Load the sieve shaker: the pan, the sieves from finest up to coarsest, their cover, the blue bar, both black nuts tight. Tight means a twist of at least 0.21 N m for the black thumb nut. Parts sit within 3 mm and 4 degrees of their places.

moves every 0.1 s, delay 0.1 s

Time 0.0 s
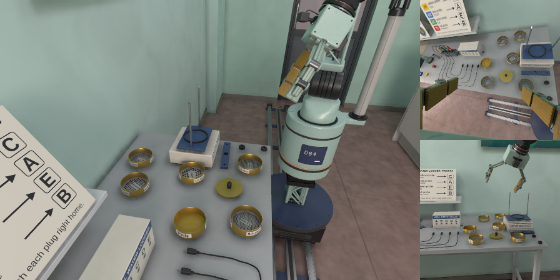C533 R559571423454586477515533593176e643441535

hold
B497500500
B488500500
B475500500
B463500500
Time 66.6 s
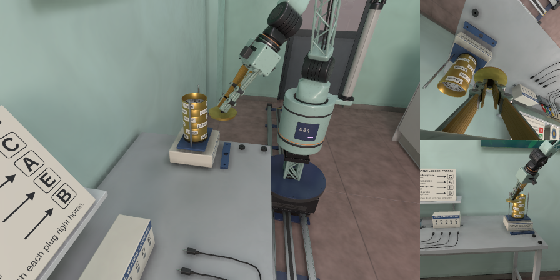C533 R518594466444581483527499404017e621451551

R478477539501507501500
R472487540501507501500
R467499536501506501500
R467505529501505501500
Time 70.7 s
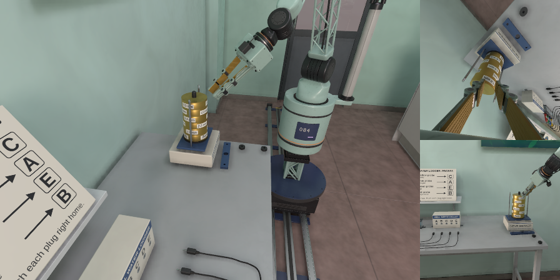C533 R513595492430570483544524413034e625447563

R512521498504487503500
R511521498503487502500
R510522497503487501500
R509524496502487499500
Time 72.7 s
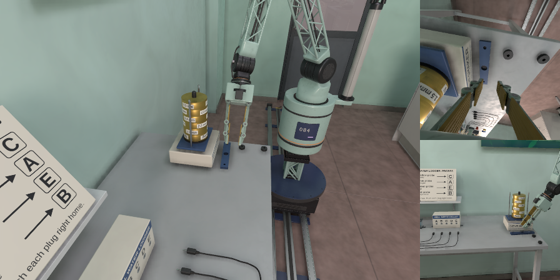C533 R532650485489582444599503484044e577468552

R500511500501499498500
hold
hold
hold
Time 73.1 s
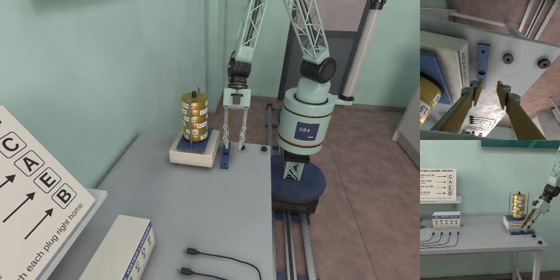C533 R532654485493583445599500486044e571472550

R499506500
R498513500
R498517500
R499515500
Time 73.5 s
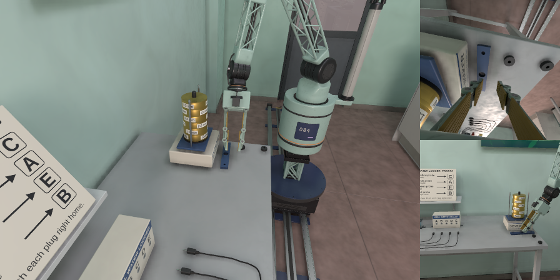C533 R531658485493583445599500486044e569474549

R499512500
R501509500
R505505500
R509501499
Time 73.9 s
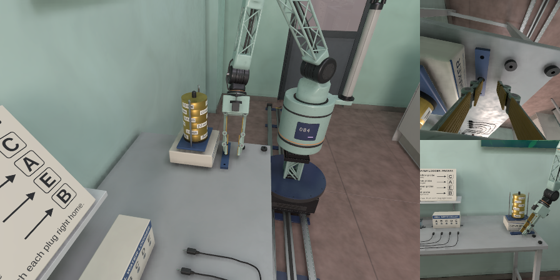C533 R531663485493583445599500486044e564478546

R511499499
R509499499
R504495499
R499490500
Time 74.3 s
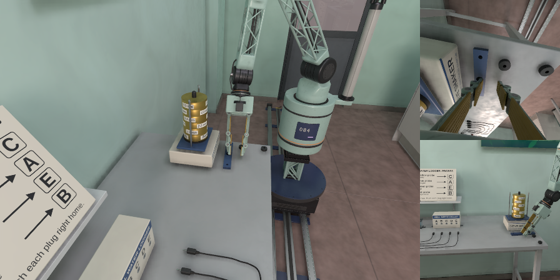C533 R535663484492583445599500486044e566478545

R491490501
R484494502
R482497502
R486498502
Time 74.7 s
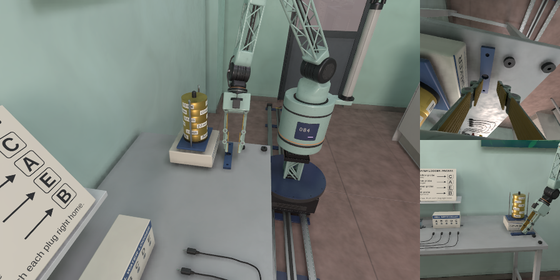C533 R531659485492583445599500486044e567476547

R492499501
hold
hold
hold
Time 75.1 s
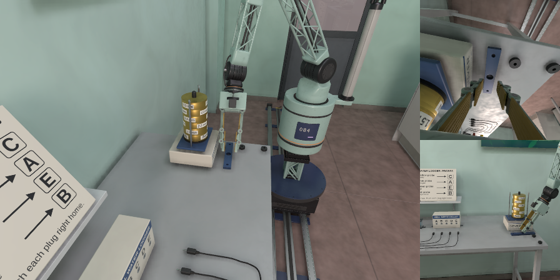C533 R528659485493583445599500487044e566476549

R498506500
R497511500
R498513500
R500510501
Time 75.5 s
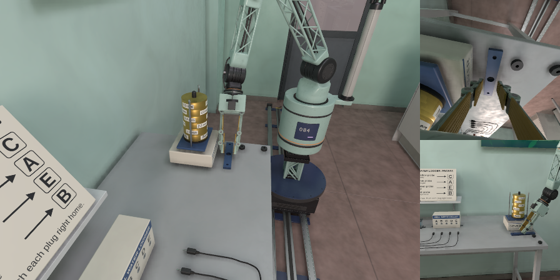C533 R527662485493583445599500486044e564478548

R499506501
R500502500
hold
R500500500500500500473
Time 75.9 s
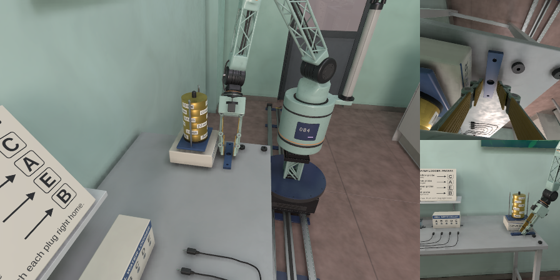C533 R527664486492583445599500486044e561480547

hold
hold
hold
hold
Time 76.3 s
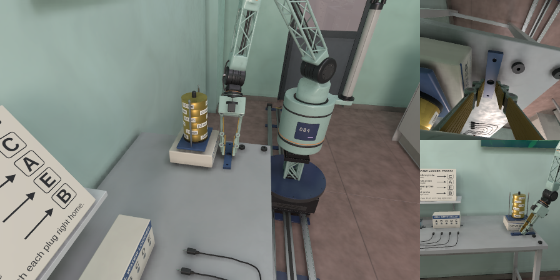C533 R527664486492583445599500486033e561480547

hold
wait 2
R500488500
R500474500
R500458501
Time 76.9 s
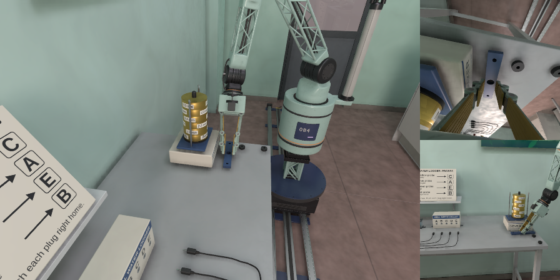C533 R527661486492583444599500486033e563479548

R498450500
R497446500500500500500
R495446500500501500500
R494446500
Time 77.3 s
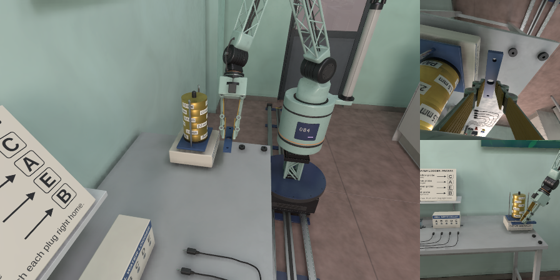C533 R526639486492583445599500486033e579465556

R492446500
R491447501
R490447501499501500500
R488447501
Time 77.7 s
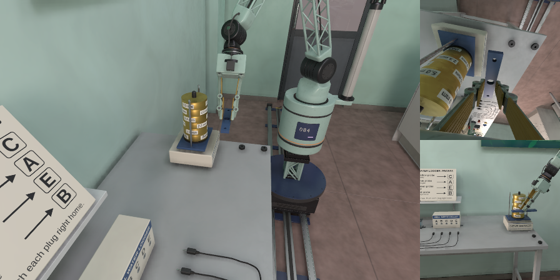C533 R523618486492584446599500485033e596455566

R485448501499501500500
R479451502
R473455503499501500500
R464463504
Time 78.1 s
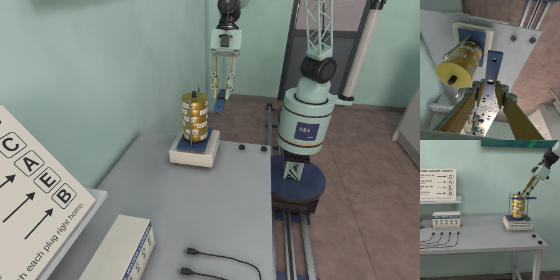C533 R515593488491584446599500483033e607450573

R457472505498501500500
R453482506
R455489506499502501500
R468499504
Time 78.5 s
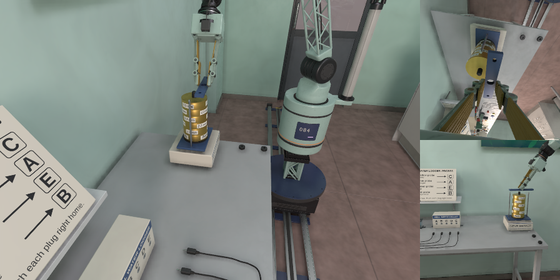C533 R499582490492584446598499483033e601452574

R482506501
R493506500
hold
hold
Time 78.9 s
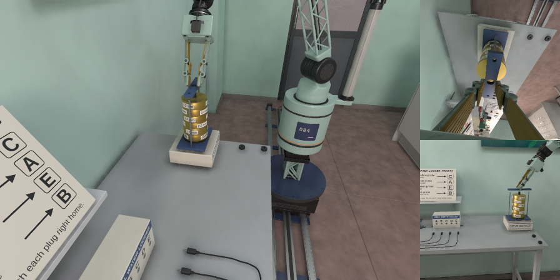C533 R489584491490583445598500481033e594455573

hold
R499504500
R499508500
R500509499
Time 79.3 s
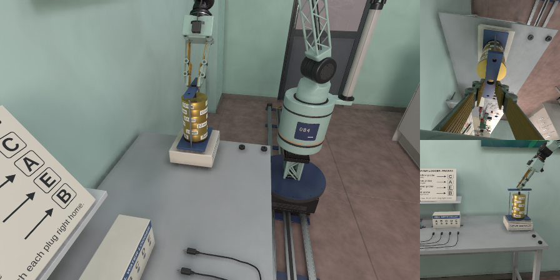C533 R489585492489583446598500481033e594455573

R500507500
R500506501
R500505501
hold
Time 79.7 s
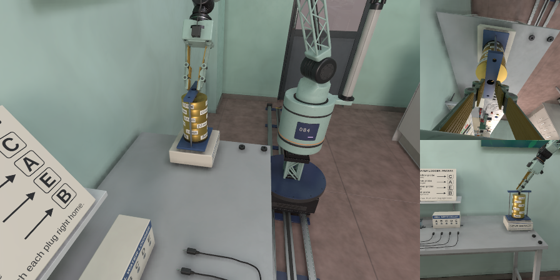C533 R489588491489583445598500481033e593455572

R500500500
hold
hold
R500507500
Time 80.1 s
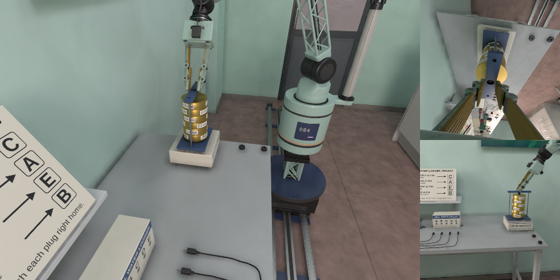C533 R489588491489583446598500481033e592456572

R500513500
R500512500499500500500
R500507500
R500504500
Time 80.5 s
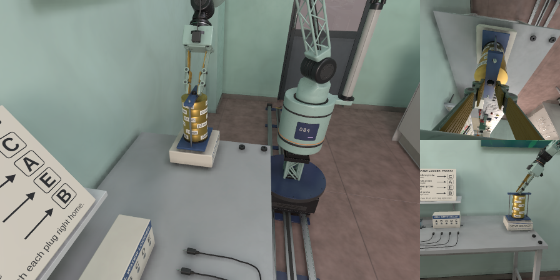C533 R489593492489582444598500481033e590457572

hold
hold
R500500500500500500500
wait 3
R500500500500500500511
hold
hold
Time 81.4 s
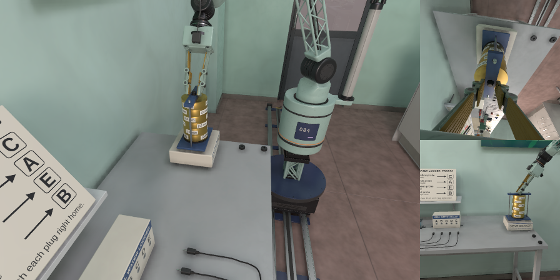C533 R489593491489582444598500481033e590457572

hold
hold
hold
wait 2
R503493509500501501500
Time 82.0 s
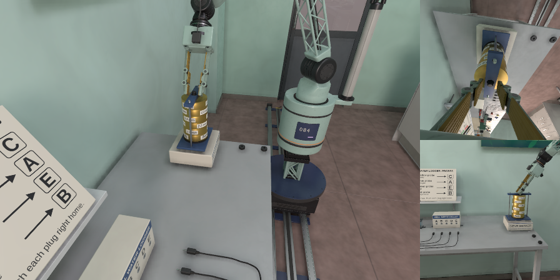C533 R489593491489582444598500481044e590457572

R508486517499501503500
R517482522496500507500
R522486519495499510500
R526492514495498512500
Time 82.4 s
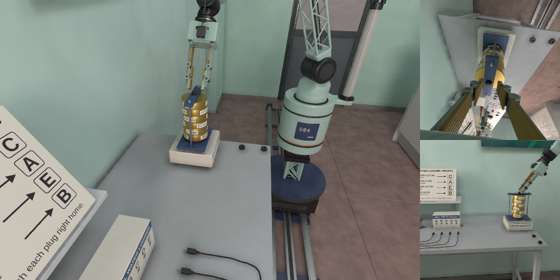C533 R493588497484580442598505480044e598453577

R525500507497497513500
R524506503500497514500
R525508502502496514500
R525511502504496513500
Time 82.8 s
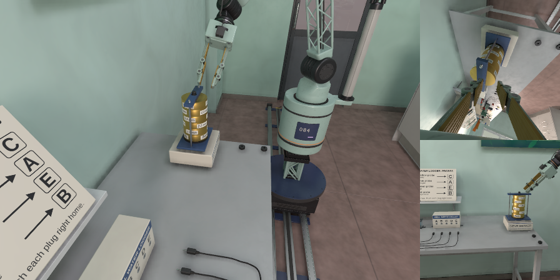C533 R504587501470572437595524483044e612447582

R525515501506495512500
R525516499508495511500
R524517499510494510500
R524519498511493509500
